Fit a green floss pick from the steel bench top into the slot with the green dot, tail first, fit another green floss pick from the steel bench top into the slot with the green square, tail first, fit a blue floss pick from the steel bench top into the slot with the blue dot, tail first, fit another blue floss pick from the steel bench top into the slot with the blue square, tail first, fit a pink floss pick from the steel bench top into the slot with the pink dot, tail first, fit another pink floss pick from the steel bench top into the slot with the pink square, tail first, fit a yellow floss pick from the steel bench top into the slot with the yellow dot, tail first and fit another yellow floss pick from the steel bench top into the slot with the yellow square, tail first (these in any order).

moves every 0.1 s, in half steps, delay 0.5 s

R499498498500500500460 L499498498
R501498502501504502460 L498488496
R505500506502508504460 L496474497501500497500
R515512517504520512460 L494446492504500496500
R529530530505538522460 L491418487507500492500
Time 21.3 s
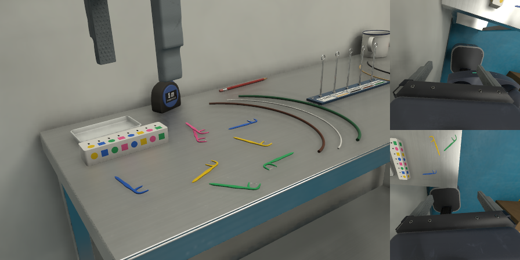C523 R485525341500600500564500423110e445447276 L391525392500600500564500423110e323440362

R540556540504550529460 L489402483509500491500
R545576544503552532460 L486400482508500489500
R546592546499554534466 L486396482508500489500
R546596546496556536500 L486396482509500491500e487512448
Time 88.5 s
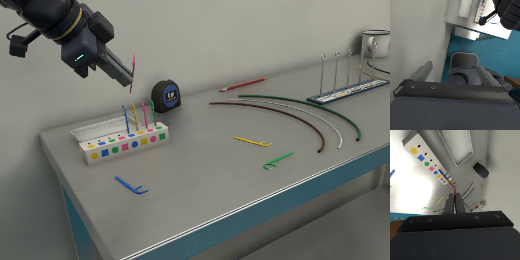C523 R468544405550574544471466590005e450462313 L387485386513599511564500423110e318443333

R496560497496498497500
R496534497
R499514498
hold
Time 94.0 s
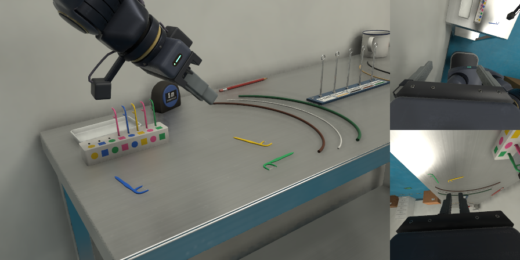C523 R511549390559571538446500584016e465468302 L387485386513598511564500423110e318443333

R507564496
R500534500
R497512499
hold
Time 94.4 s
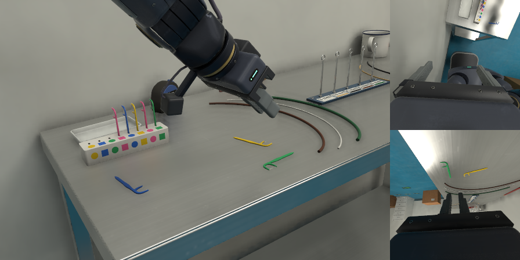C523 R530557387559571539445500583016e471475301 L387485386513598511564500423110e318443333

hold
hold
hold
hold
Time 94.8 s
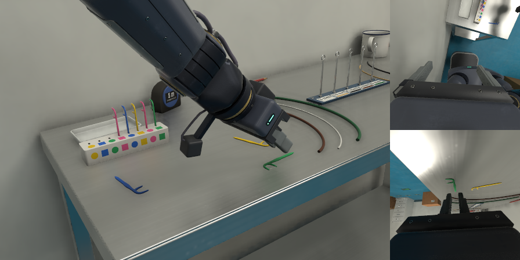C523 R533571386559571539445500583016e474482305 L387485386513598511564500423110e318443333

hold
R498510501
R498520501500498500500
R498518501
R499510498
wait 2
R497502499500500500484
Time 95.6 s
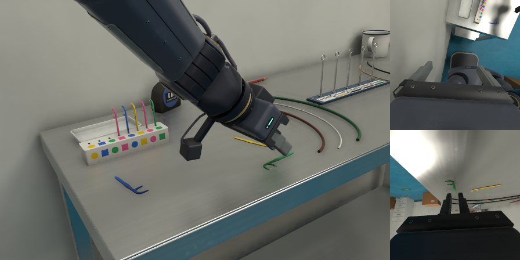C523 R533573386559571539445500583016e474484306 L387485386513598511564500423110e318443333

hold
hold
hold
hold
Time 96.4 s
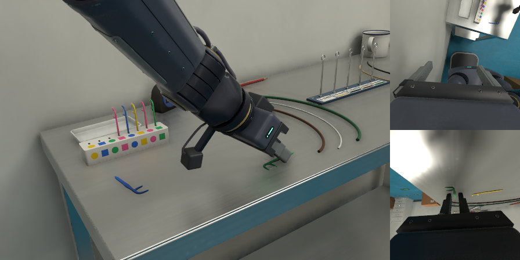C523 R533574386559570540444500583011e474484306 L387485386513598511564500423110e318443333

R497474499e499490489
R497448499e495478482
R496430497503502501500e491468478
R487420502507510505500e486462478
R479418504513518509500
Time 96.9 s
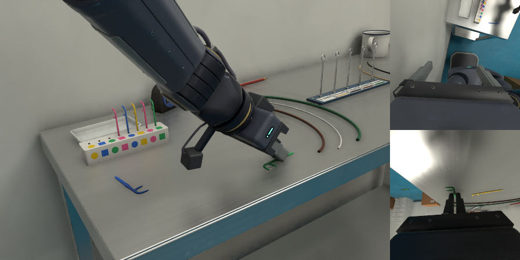C523 R533574386558571540444500583005e474484306 L387485386513598511564500423110e318443333

R463418507524530517500
R450422507534544523500
R436440510544556529500
R426460513550562533500
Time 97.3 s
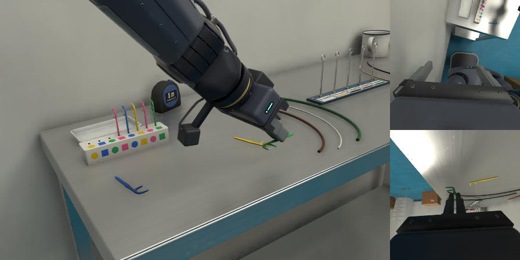C523 R532563386559571540445498584005e473480303 L387485386513598511564500423110e318443333

R423482512554566535500
R421492513555568537500
R421498513555568537500
R422500515555568537500e480490517
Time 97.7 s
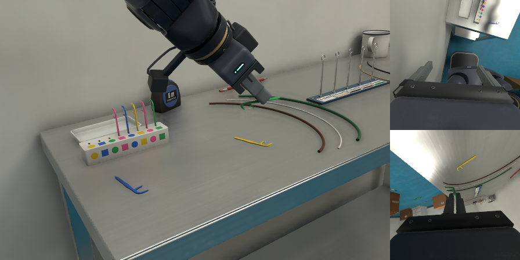C523 R524547388559571539470475592005e468471299 L387485386513598511564500423110e318443333

R421498513557568536500e480492517
R421500513557568536500
R420498514557570536500
R420500514557570536500
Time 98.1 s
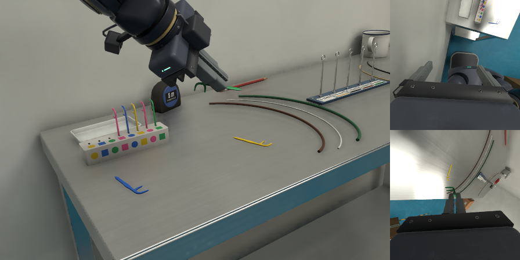C523 R508544391559571538522440577005e461464301 L387485386513599511564500423110e318443333

R423500512556568535500
R423500512556566535500
R421498513556566535500
R421498513556566535500
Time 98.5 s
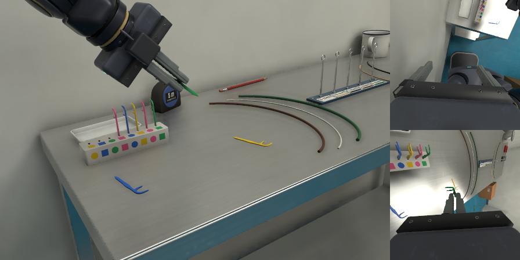C523 R490544394560571538570431518005e454461306 L387485386513598511564500423110e318443333

R428498512552562532500e480502526
R436502510547556530500
R450518507537544524500
R466536504526532516500
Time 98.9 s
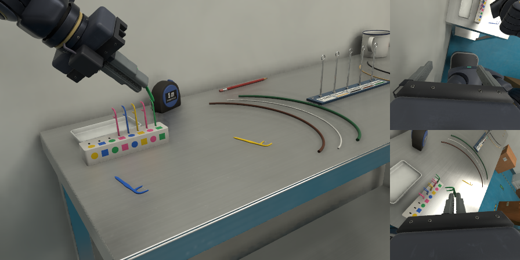C523 R473544397561570537578455456005e448460311 L387485386513598511564500423110e318443333

R479558502516520510500
R489570501509510504500
R496556500
R498534496
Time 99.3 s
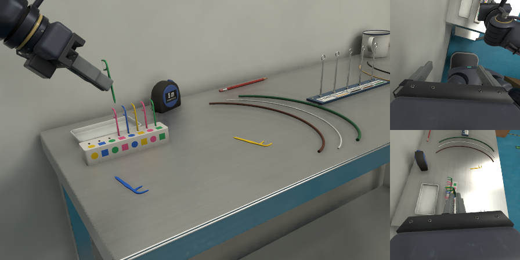C523 R460545400561571536559491420005e444460317 L387485386513598511564500423110e318443333

R498512496
hold
hold
hold
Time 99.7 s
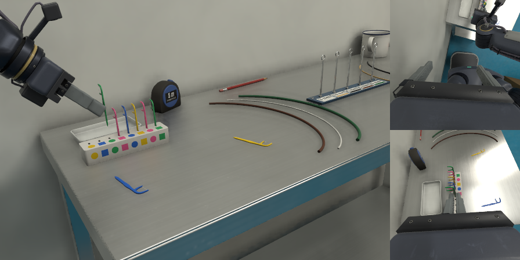C523 R457558401561571536551500414005e443466324 L387485386513599511564500423110e318443333

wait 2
R501502497
R501506497
R501508497
R499508498
R499506498
hold
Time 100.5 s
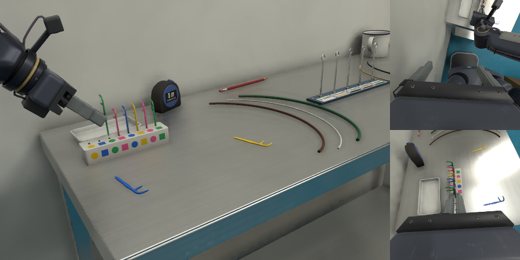C523 R457560401561571536551500414005e443466325 L387485386513598511564500423110e318443333

hold
hold
R499506498
R499516498
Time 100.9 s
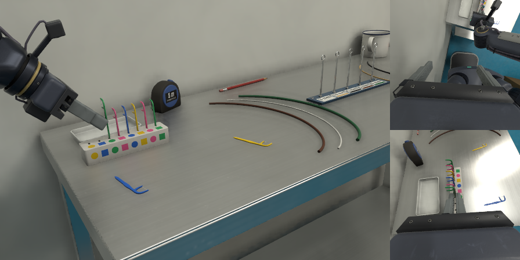C523 R458562400561571536551499414005e443467326 L387485386513598511564500423110e318443333

R499520498
R499518498
R499514498
R499508498
hold
R499500498
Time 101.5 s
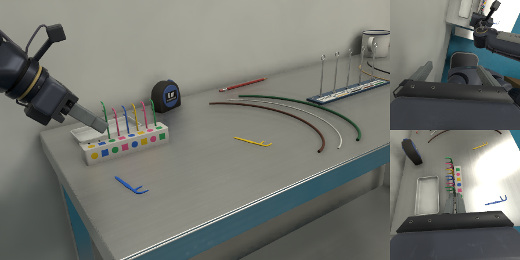C523 R458564400561571536551499414005e443469327 L387485386513598511564500423110e318443333

hold
hold
R499500498500500500511
hold
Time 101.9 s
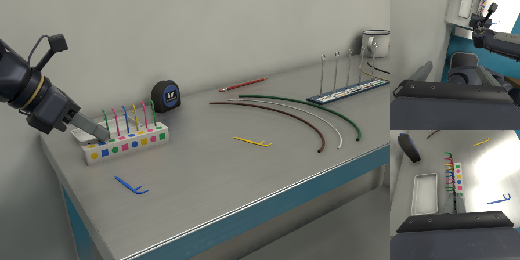C523 R458567401561571536551500414005e443470329 L387485386513598511564500423110e318443333

hold
hold
hold
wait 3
R493492495
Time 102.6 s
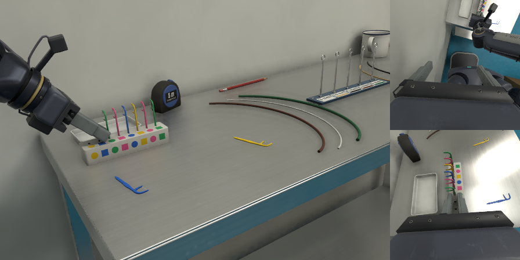C523 R457567400561571536551500414016e443470329 L387485386513598511564500423110e318443333

R487484491
R483478488501502502500
R487480487504502504500
R495488487508504512500
R505494484515510521500
R513498478525518537500
R517500471532522551500e564488427
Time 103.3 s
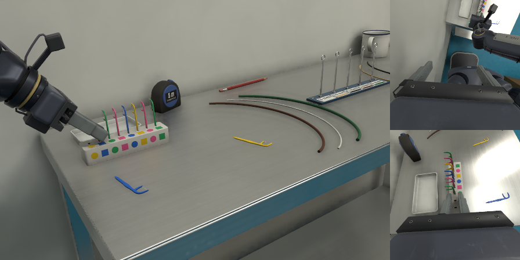C523 R456566400561571536551499414016e443469328 L387485386513599511564500423110e318443333

R519500463534528563500
R522500460534534575500
R521500458529536579500
R524500459524538582500
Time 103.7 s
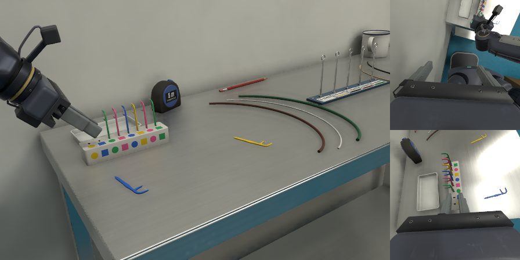C523 R455563397555574539545513412016e447465320 L387485386513598511564500423110e318443333

R522502460516540584500e587556393
R525504461509540585500e600594389
R525510461502538584500e594618394
R523514461498534584500
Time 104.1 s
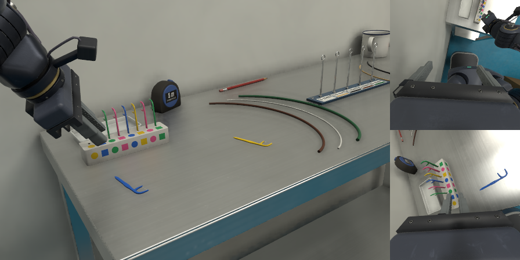C523 R459563390531582548516545412016e458464306 L387485386513598511564500423110e318443333

R516518465493528575500
R514520470490524564500
R510522479489518548500
R506520486491510531500
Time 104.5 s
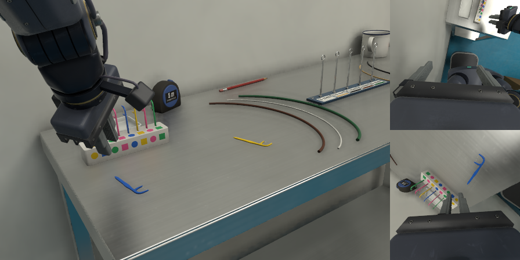C523 R465564381491583555455546423016e480480278 L387485386513598511564500423110e318443333

R501514493495504516500
R500506496499502507500
R499502498
R499500498500500500500
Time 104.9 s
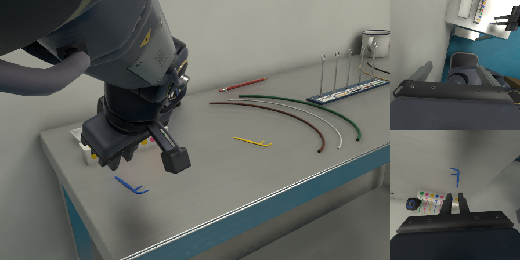C523 R469568374462574556425511435016e487499268 L387485386513598511564500423110e318443333

hold
hold
hold
hold
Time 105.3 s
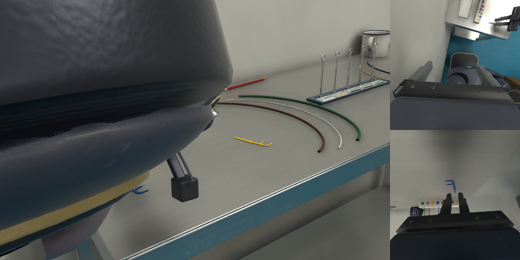C523 R470571373455570555422500437016e488503267 L387485386513598511564500423110e318443333

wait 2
R496510502
R496520502
R498520501
R497510499
R497504499
hold
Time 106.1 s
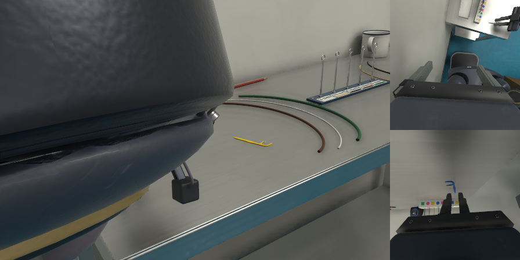C523 R470571373455570555422500437016e488503267 L387485386513598511564500423110e318443333

hold
R497502499497500499484
Re501504502
hold
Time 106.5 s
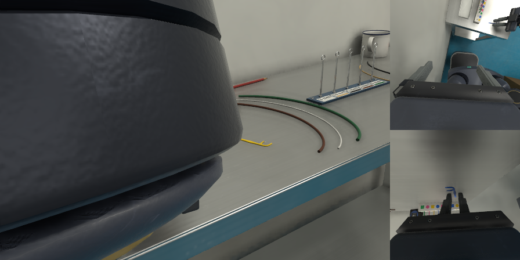C523 R470574373455570555422500437016e489504268 L387485386513598511564500423110e318443333

hold
hold
hold
hold
hold
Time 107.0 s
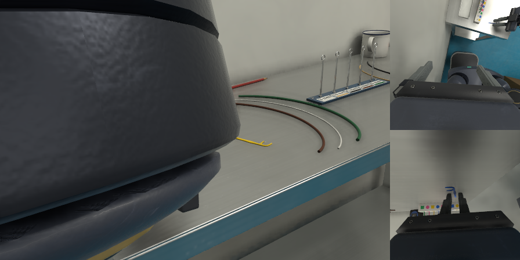C523 R470574373456571555422500437009e489504268 L387485386513598511564500423110e318443333

R497496499
R497490499
R496476502503498496500
R496466504504496489500
R492462511506492477500
R486462516511486463500
R481464525513480446500
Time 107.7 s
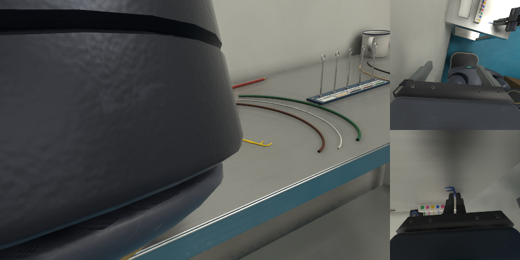C523 R469574373456571555422500437005e489504268 L387485386513599511564500423110e318443333

R478464531512474431500e458400546
R475464535508468422500e439386565
R473464536501464419500e418380582
R474474538496462417500e406394593
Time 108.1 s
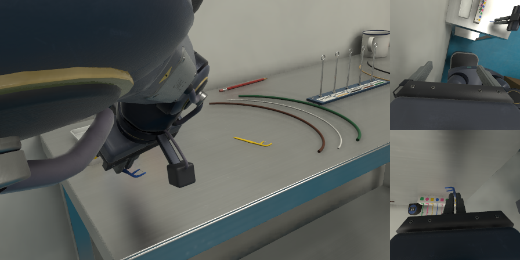C523 R468567375464575556427515433005e486495269 L387485386513598511564500423110e318443333

R474482538489462416500e407420599
R474492538483462417500e418452600
R475494539476462418500
R476500537470464423500
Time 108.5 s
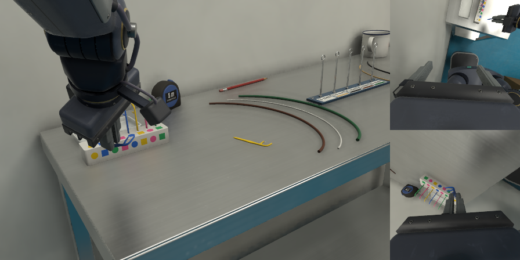C523 R464561381490582556456546423005e479479277 L387485386513599511564500423110e318443333

R477498534466468428500
R479498529466474437500
R482500522470480450500
R488504515479488468500
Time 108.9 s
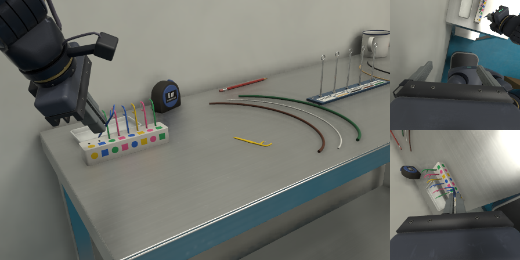C523 R458558390529582549516546413005e458461302 L387485386513599511564500423110e318443333

R493508508486492480500
R496508502
R499508498
R499504498500500500500
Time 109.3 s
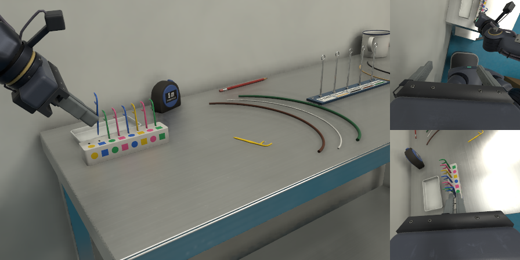C523 R454557397556573539547510412005e445463320 L387485386513598511564500423110e318443333

hold
hold
hold
hold
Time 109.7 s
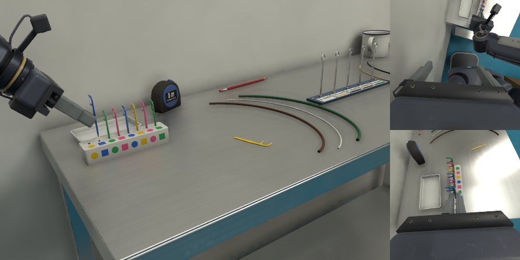C523 R453559398561571536551500414005e442465325 L387485386513598511564500423110e318443333

hold
hold
R501502497
R501508497
R499510498
R499510498
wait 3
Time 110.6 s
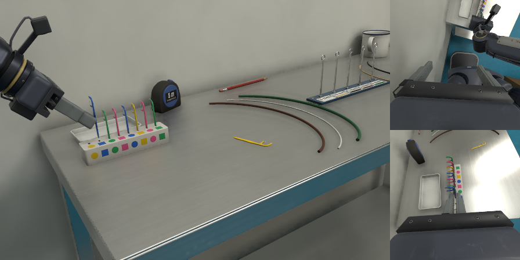C523 R454560398561571536551500414005e442466325 L387485386513598511564500423110e318443333

R499508498
R499516498
R499520498
R499516498
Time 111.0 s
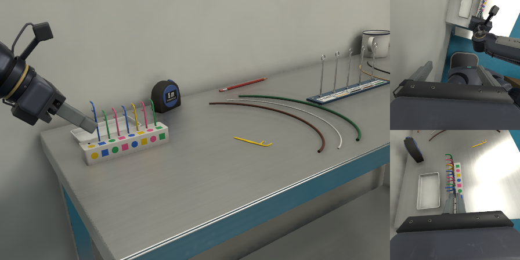C523 R454562398561571536551500414005e442467326 L387485386513598511564500423110e318443333

R499514498
R501508497
hold
R499500498
